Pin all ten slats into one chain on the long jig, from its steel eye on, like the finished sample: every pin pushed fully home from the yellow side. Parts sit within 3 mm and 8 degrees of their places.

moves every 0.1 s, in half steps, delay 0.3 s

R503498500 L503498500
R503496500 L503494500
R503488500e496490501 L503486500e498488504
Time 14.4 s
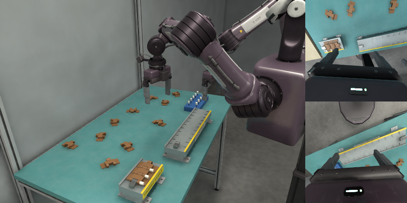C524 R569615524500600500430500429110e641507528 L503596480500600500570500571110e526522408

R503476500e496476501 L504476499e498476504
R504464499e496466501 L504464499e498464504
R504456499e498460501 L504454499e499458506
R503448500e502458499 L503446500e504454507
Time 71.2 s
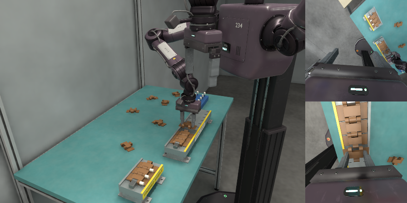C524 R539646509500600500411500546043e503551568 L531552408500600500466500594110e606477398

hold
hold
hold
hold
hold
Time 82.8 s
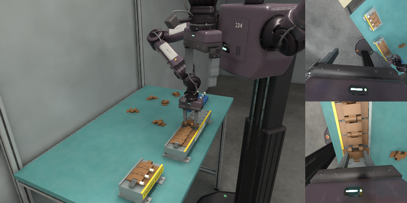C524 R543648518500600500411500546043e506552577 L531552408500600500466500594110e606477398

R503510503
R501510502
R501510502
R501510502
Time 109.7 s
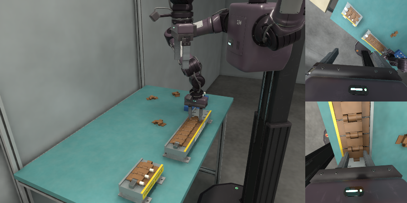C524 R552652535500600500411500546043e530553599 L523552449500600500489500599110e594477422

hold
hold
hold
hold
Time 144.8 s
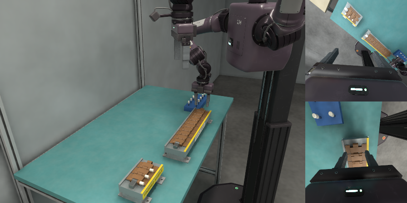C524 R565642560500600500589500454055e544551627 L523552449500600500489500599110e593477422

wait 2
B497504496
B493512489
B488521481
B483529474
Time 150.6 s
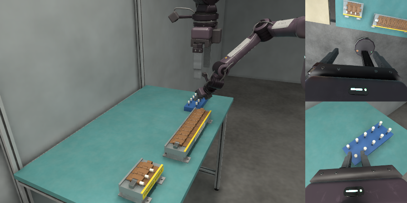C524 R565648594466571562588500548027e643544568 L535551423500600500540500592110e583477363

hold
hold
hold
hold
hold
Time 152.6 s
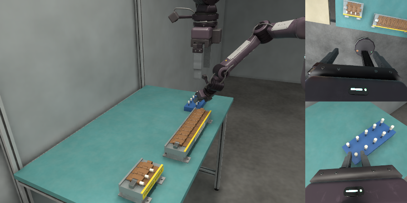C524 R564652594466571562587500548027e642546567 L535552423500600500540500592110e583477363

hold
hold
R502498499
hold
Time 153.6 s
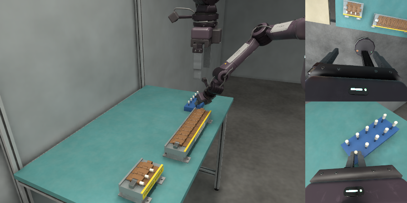C524 R564656593466571562588500548010e640549566 L535552423500600500540500592110e583477363

R503422495500502500500e519464513
R501428486498506504500
R496452464489516512500
R490478438480528519500
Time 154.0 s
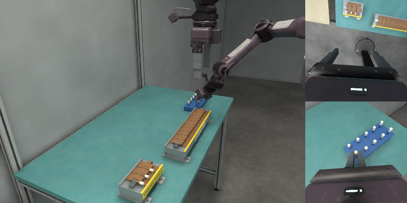C524 R564646593466571562587500549010e644544569 L535552423500600500540500592110e583477363

R486494413472538526500
R483500392464546532500
R482502380461552537500e461536478
R482500377459554539500e459538472
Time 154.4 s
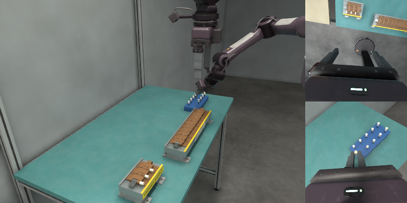C524 R563635585466573560592512537010e647541570 L535551423500600500540500592110e583477364

R481500376458554537500e460542471
R481500376458554537500e461542468
R479500377459554539500
R479500377459554539500
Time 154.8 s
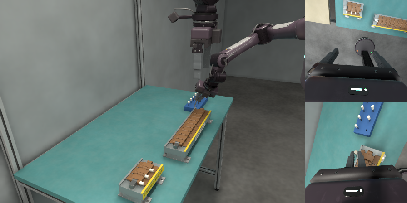C524 R558636560466580550590543493010e640549566 L535552423500600500540500592110e583477364

R479500377459554539500
R479498380459554539500
R479498380459554539500
R479498380459554539500e477554441
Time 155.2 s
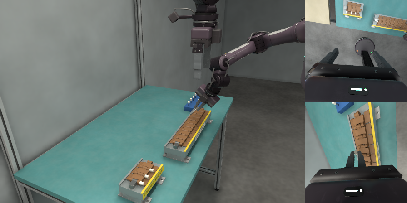C524 R553636533460583539562556445010e632559558 L535552423500600500540500592110e583477364

R479496380459554539500e480550438
R480494382459552539500e483544439
R481496386459550539500e480528444
R482498393462548536500e470512447
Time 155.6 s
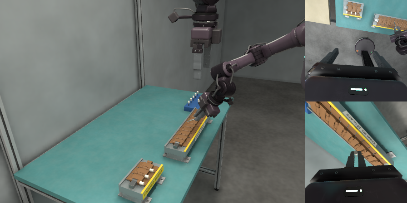C524 R548636509452581533521547415010e627573546 L535552423500600500540500592110e583477363

R485508416470538530500
R490524441479528522500
R495550468487516513500
R498566488
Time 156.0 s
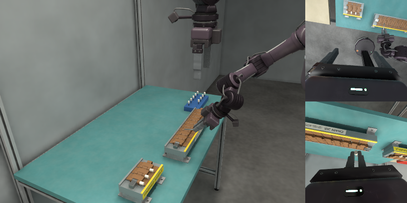C524 R542636480441575531469514406010e622581532 L535552422500600500540500592110e583477364

R501556502498500501500
R503534503
R504516502
hold
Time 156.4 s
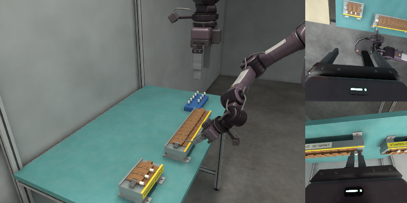C524 R540644471438571533454501411010e616579525 L535552422500600500540500592110e583477364

hold
hold
hold
hold
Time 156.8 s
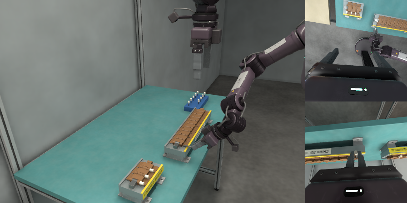C524 R540651471438571532454500411010e615578524 L535552422500600500540500592110e583477364

R503498503
R504498505
hold
hold
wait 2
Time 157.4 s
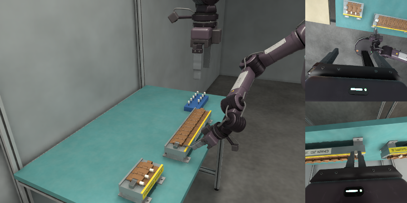C524 R540651471438571532455500411010e615578525 L535552422500600500540500592110e583477364

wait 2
R497500503500502503500
R491500505
R488498507501500502500
R486498509
R485498510
R483498511
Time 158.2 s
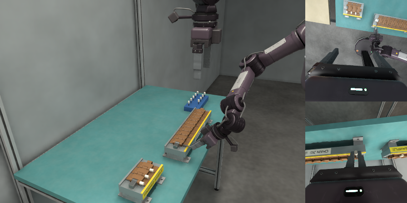C524 R540651472437571533454500411010e615577524 L535552422500600500540500592110e583477364

R483498511e488488495
R482498510
R480498511
R483498511
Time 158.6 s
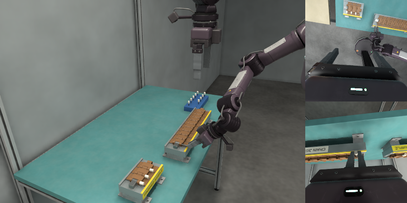C524 R535651474437570533454500411010e613576524 L535552422500600500540500592110e583477364

R485498510
R486498509
R492498506
hold
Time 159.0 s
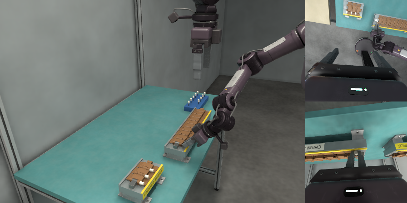C524 R531651476437570533454500411010e612574523 L535552422500600500540500592110e583477364

hold
hold
R501500502500500500500
hold
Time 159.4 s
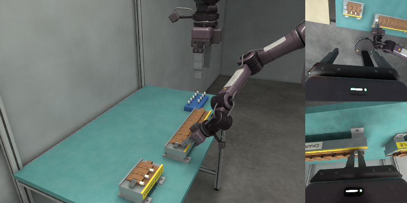C524 R529651477437571533454500411010e611574523 L535551422500600500540500592110e583477364

hold
hold
R501498502500500500517
hold
hold
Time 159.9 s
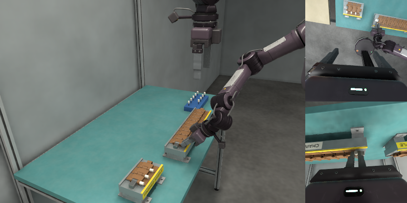C524 R529651477437571533454501411010e611574523 L535552422500600500540500592110e583477364

hold
hold
hold
R506488501
R512460498500500503500
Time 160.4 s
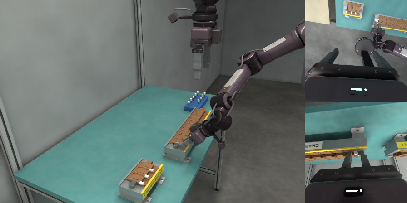C524 R529651477438571533454501411027e611574523 L535552422500600500540500592110e583477364

R515448503503498500500
R512464518506492495500
R512488540513482487500
R513498569523470478500e506474545
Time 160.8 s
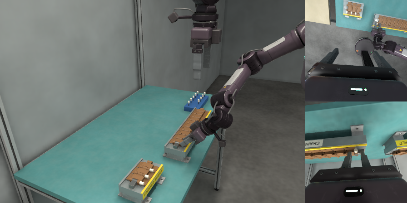C524 R530647476437570533454500411027e612574525 L535552422500600500540500592110e583477364

R518500594533460470500e506460555
R522500612536452465500e508450560
R525502619539448463500e508440560
R527500621541448461500e509438552
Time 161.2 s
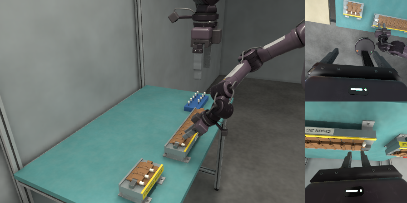C524 R532643485440573532468514406027e615572533 L535552422500600500540500592110e583477364

R525498619541448461500e510440544
R524500620539448460500e511444538
R525500622539448460500e511446532
R524498623541446461500e512450527
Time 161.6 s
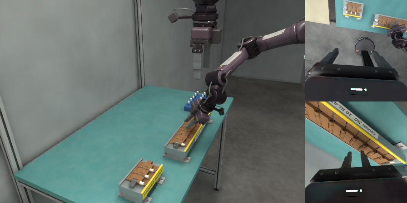C524 R537643511449580533513545411027e617559546 L535552423500600500540500592110e583477363

R524498623541446461500e511458520
R524498623541446461500e509462514
R524498623542446463500e506462511
R522496622542448463500e513476515
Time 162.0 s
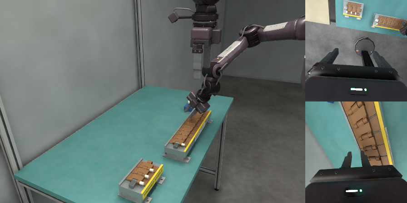C524 R542644534458583538555556438027e621547555 L535552422500600500540500592110e583477363

R522494622541448461500e520494515
R523496619541446461500e531506521
R520504616539448463500e536522522
R520522606536454468500e525532511
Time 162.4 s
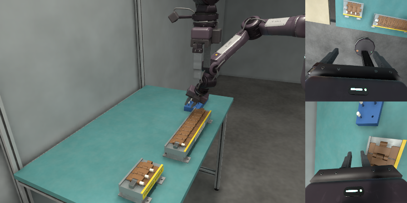C524 R547644562465581548587546485027e624539559 L535552423500600500540500592110e583477363

R516530585528462474500e517534504
R510522554519474482500e508526501
R506510526512486490500e500514497
R502500509506494498500e497506497
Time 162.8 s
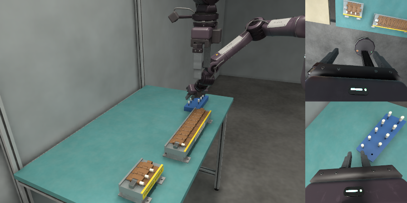C524 R551644588468575558594516531027e631542563 L535551423500600500540500592110e583477363

hold
R503498497
R503498497500500500500
hold
